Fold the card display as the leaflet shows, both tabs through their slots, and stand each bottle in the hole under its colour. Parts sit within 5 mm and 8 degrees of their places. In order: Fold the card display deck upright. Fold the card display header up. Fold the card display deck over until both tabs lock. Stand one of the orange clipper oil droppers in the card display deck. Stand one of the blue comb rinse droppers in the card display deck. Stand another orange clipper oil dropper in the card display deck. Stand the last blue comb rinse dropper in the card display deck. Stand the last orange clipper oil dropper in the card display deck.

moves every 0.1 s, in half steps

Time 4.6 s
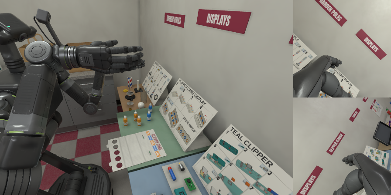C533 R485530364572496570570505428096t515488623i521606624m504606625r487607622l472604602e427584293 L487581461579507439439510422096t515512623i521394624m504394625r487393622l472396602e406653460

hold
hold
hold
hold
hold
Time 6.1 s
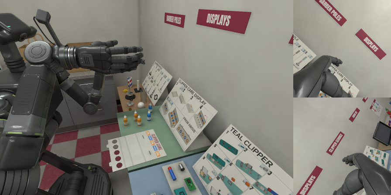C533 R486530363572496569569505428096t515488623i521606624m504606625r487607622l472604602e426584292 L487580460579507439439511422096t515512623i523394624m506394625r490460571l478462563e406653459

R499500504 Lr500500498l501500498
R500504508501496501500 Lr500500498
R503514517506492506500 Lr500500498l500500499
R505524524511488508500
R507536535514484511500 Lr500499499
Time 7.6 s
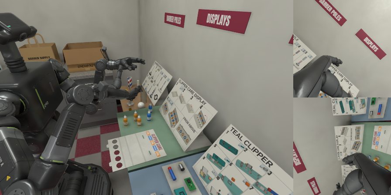C533 R483572396538466586559580506096t515488623i521606624m504606625r487607622l472604602e424614297 L487580460579507439439511422096t515512623i523394624m506394625r490460567l479461559e406653459

R459582547566476570500e465574507
R459576539567478574500e458572509
R456572530569480578500e449572509
R458570520570484583500e441572506
R462564513572486584500e436566508
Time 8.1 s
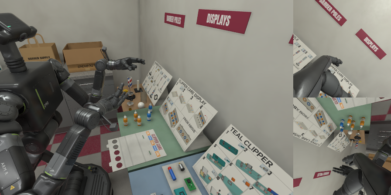C533 R473593404556448564493574566096t515488623i521606624m504606625r487607622l472604602e412634299 L487581461579507439438511422096t515512623i523394624m506394625r490460567l479461559e406653459

R466562506573490585500e429560506
R470562496572494587500e424556506
R473562488572496587500e419550505
R476564482569498584500e417542505
R479566476569502584500e415536507
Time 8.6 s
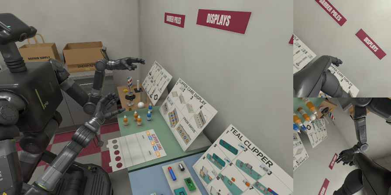C533 R467611401588472539458495591096t515488623i521606624m504606625r487607622l472604602e391648301 L487580461579507439438511422096t515512623i523394624m506394625r490460567l479461559e406653459

R481566471567506580500e415530507
R481568468566510576500e415522507
R481570465560512570500e418514507
R480570463556514566500e421508507
R478570465553516560500e424506506
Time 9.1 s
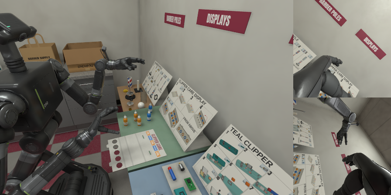C533 R462631391594518528494426568096t515488623i521606624m504606625r487607622l472604602e369653303 L487580461579507439438511422096t515512623i523394624m506394625r490460567l479461559e406653459

R478568465549518556500e431500505
R477564466542518549500e438496504
R476558468536518543500e443494503
R477550472532516536500e452494503
R479542476527514529500e462492502
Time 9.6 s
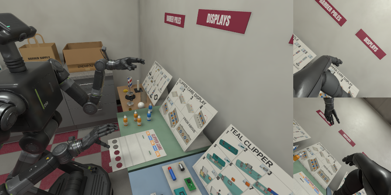C533 R456648382584547526538414533096t515488623i521606624m504606625r487607622l472604602e353652304 L486580460579507439438511422096t515512623i523394624m506394625r490460567l479461559e406653459

R483536480521512524500
R486526486514510520500
R491516492510508513500
R496508499
R500502500 L501500501
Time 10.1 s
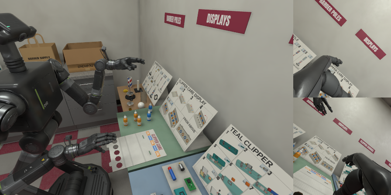C533 R452655379579555527553417518096t515488623i521606624m504606625r487607622l472604602e347651305 L486580460579507439439511422096t515512623i523394624m506394625r490460567l479461559e406653459

R501500501499500501500
hold
R501498501
R500500500t500505501i500495501m500495500r500495500l500497502 L501504499503502500500t500495501i500508501m500505500
R499504501t500510501i500490501m500489500r500489500l500492504 L503510494508508500500t500490501i500514501m500511500e489508528
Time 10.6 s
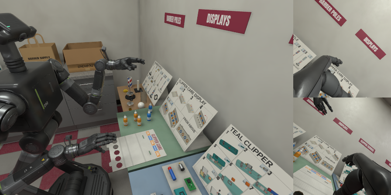C533 R452655379578556527553417518096t515488623i521605624m504606625r487607622l472604602e347651305 L487580460579507439438511422096t515512623i523395624m506394625r490460567l479461559e406653460

R499508501t500511501i500488501m500488500r500488500l500491504 L506524489516516498500t500489501i501514501m500512500e475514565
R499508501t500513500i500488500m500488500r500488500l501492504 L507542479528526497500t500487500i501511500m500512500e460516609
R499510501t500512500i500489500m500488500r500488500l501494503 L510556470537534497500t500488500i500511500m500512500e452508626
R499510501t500512500i500489500m500488500r500488500l500491502e499498499 L511562466540538497500t500488500i500509500m500512500e457496615
R500512500499500501500t500513500i500489500m500488500r500488500l500490502e499498499 L511562463542540497500t500494500i500504500m500505500e469484595
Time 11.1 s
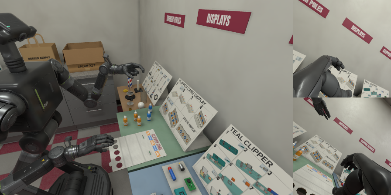C533 R451658379578556527553417518062t515508624i521585626m504585625r488585622l473590609e346651306 L488593453562524426422531445061t515492624i524417626m506415625r490460567l479461559e397655485

R499516499t500512500i500489500m500488500r500488500l500489500e496500501 L511564460544542495500t500495500i500502500m500505500
R499516499t500510500i500488500m500488500r500488500e492502506 L511562457544542495500i500502500m500502500r500500499
R497516500t500508500i500495500m500495500r500495500l499497498 L511562457544540495500t500490499i499506499m500506499r500500498l500499498
R497516500500500503500t500502500i500495500m500495500r500496500l499494499 L511562457544540495500t500499500i500501500m500501500r500500499l500499500
R497518497t500503500m500498500l500495500 L511562457542542497500i500499500l500500501
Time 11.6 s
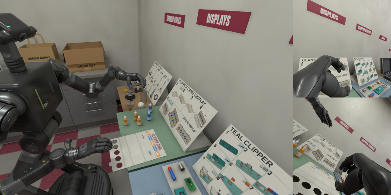C533 R451662379578557526554418519034t515523624i521571626m504571625r488572622l472577609e344651307 L489611442535553423412547492046t515483624i523423625m506421625r490460565l478461558e396647503

R497518497t500503499i500496499l500495500 L512562456544542495500r500500501
R499518499t500501500i500499500 L511562455544540495500
R497518500t500501500 L509562453544540495500
R497518500499500501500 L511562452544542495500
R499522499 L511562452544540495500
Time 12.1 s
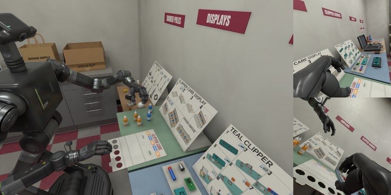C533 R450667378577558526555418519030t515524624i521569626m504570625r488570622l472572609e343651307 L491629430511580441421543543052t515487624i524420625m506420625r490460566l478461560e407637504

R499522499 L509562453542540497500
R499524499 L507564453542540497500
R497524500 L508564452544540495500
R499524499 L508566452544540495500
R499522499 L505568452542540494500
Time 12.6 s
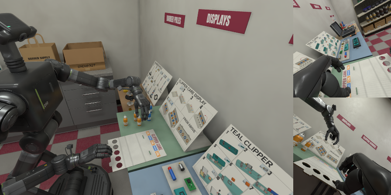C533 R449674378577558526555419519030t515525624i521569626m504570625r488570622l472572609e344651306 L492647419499597475446520582052t515487624i524420625m506420625r490460566l478461560e421630493

R500524500 L505578455541536495500
R499524501500500503500 L504590462535532495500
R499522501 L504594473525522497500
R500518503 L501592487513512498500
R501514501 L499576499
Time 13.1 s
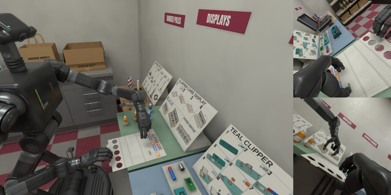C533 R449680378576559526556419519030t515525624i521569626m504570625r488570622l472572609e346652306 L494671411499600503468497595052t515487624i524420625m506420625r490460566l478461560e427629478

R500512503 L499556504
R499510501 L500538503
R499508501 L500526500
R500506500 L500518500
L499510501i500499500
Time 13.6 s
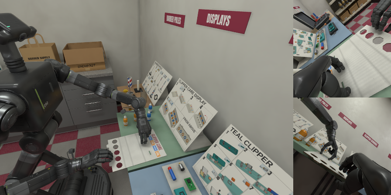C533 R449683378576559526556419519030t515525624i521569626m504570625r488570622l472572609e348652306 L494680411499600502468498595050t515487624i524421625m506421625r490460566l478461560e425632476

R501500501 Li500498500
Lm501498500
Li500497501m501497501
hold
Li500496501
R501498501
hold
Li501496500
Li501495500m500497501
hold
R504500501
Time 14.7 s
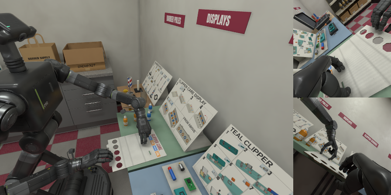C533 R449683378576559526556419519030t515525624i521569626m504570625r488570622l472572609e348652306 L494680411500600501468499595052t515487624i524420625m506420625r490460566l478461560e425632477

R513500504
R523498508
R528498511
R531498511
R527492510497502503500 L499510501i500497500
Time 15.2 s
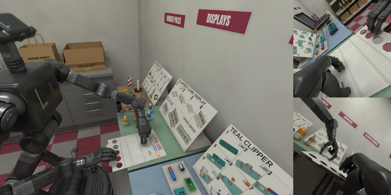C533 R454683380577559526556419519030t515525624i521569626m504570625r488570622l472572609e351655309 L494680411500600501468499595052t515487624i524419625m506420625r490460566l478461560e425632477

R517480505496502507500
R510472501496502513500e479508524 Lm500496501
R509468503496500516500e493502510
R510464504496498516500e524496481
R510462504495498517500m500499500r500499500l500499500 Li500497501
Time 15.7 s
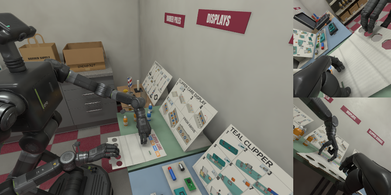C533 R457676381570567523564426521030t515524624i521569626m504570625r488570622l472572609e350656312 L493681411500600501468499595052t515487624i524419625m506420625r490460566l478461560e425632477

R514458506490500524500t500501500
R523446508488500533500t500501500i500499500r500498500l500498500 Li500498501
R528440511488500538500t500502500m500499500r500499500
R533440512488500538500t500502500r500499500
R538442515488498538500t500506499i500497499m500499500r500495500l500494500
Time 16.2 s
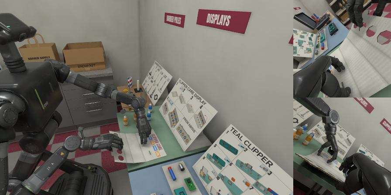C533 R462663382548586516582449527030t515523625i521568626m504568625r488568622l472570609e380651301 L494680411500600501468499595052t515487624i524420626m506419625r490460566l478461560e425632477

R543446517486498537500t500502500i500499500r500499500l500499500
R538456515490498530500t500506499i500497500m500499500r500495500l501495500 Li500497500m500498501
R528470511493500521500t500503500i500501500r500503500l501503500
R507492504499500507500i500501500
R489512497503500491500t500503500
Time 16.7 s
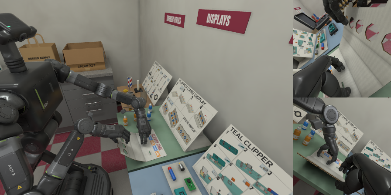C533 R469654385528596509590471531027t515524625i521566625m504567625r488566622l473568609e402648308 L494680411500600501469499595052t515487624i524420626m506419625r490460566l478461560e425632477

R472534489508502477500r500501500 Li499496500
R462550485512502467500t500504499 L497510503
R460560486514500463500e372510467 L497500503
R465562490512500465500t500503499e375510487 L496488504
R473554493510500470500e394512505 L483478503497498511500i500500499m500499500
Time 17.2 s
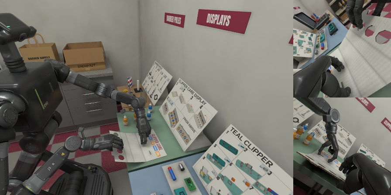C533 R461667382553583518579444526024t515528624i521567625m504567625r488568622l473570609e374651301 L493680411499600502468498595055t515487624i523416626m506418626r490460566l478461560e425632477

R480540497507498479500 L465472502489498523500i501503500m500501500
R489522500504498487500t500499500 L451478502485500530500m500502499
L446486503485500533500
R499500501t500498501 L451496505486500531500
L459508502489500526500
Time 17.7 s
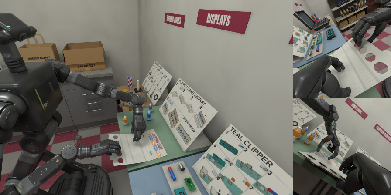C533 R459672381561576521572435525025t515527624i521567625m504567625r488568622l473570609e363653303 L481675411475596490468501595052t515487624i524419626m506419625r490460566l478461560e423634480

R501500501499502501500 L475522500493498516500
R503498503 L490530502
R503496503499500504500 L499530501499500501500
R503494503 L497530503
R509490503497500506500t501502499 L499526504
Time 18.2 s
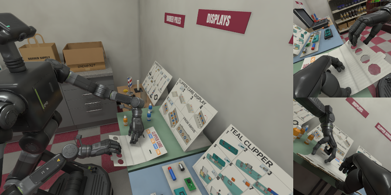C533 R459672382559578520574437525028t515524625i521567625m504567625r488568622l473570609e365653303 L477680410469594486467503594053t516488624i524419626m507420624r490460566l478461560e421637479

R513484504496500513500 Lt499499500
R518476507493500521500t500504499 Lm499499502
R524470510489500528500t500505499 Lt498498500
R528468511488500533500t500506499
R533470512489500534500t500507499 Lt497498500m498498503
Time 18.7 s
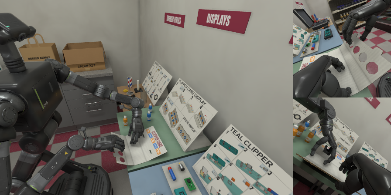C533 R464667383543589514585455528029t515523625i521567625m504567625r488568622l473570609e384651302 L477680410469594486467503594053t516488624i524419626m507421624r490460566l478461560e421637479

R536472515489500534500
R538474515489500534500t501507499 Lt497497500m498497503
R541478515488500533500 Lt497497500
R545482516489500531500t501507499
R548486516489500534500 Lt497497500
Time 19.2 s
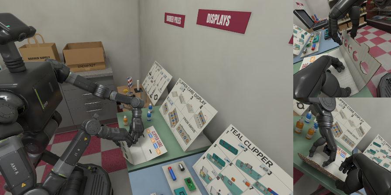C533 R472662386515599504594485532027t514525625i521567625m504567625r488568622l473570609e407647312 L477680410469594485467504594052t516487624i524419626m507421625r490460566l478461560e421637479

R550490518489500534500t501507498 Lm498496503
R551496516489500531500
R551500516489500531500
R541502515492502526500t501504499 Lt497498500m498495502
R530502512495502517500
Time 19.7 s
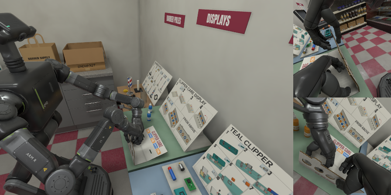C533 R483661389486599495594515532024t515528624i521567625m504567625r488568622l473570609e425641325 L477680410469594485467504594051t515486625i524419626m507421625r490460566l478461560e421637479

R516502507497500509500t501503500
hold
R503500500t502503500
Rt502503500 Lt497500499m497495502
R501500499
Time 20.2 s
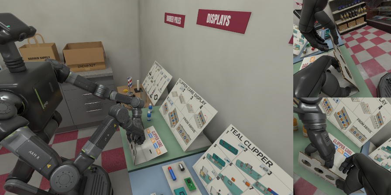C533 R484661390482598494593519532025t515527624i521567625m504567625r488568622l473570609e427639328 L477680411469594485467504594051t515486624i524419626m506420625r490460566l478461560e421637479

R494500497503500494500
R486498494504498487500i500499500r500499500l500499500e481508471
R472502489507498479500 Lt498500500m498494503
R459504485511500472500
R453510482512500467500
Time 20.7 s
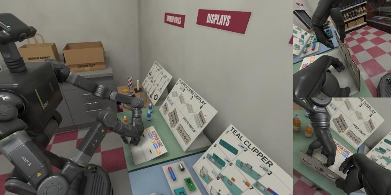C533 R479661388497600499594503533024t516528624i521566625m504567625r488567622l473569609e419643319 L477680410469594485467505594051t514486624i524419626m506420625r490460566l478461560e421637479

R455516484511500466500
R460522486511500466500t500502499 Lm498493503
R467526488512500467500t500501499
R477534492512500467500 Lt499501501
R487540496512500470500t499500500
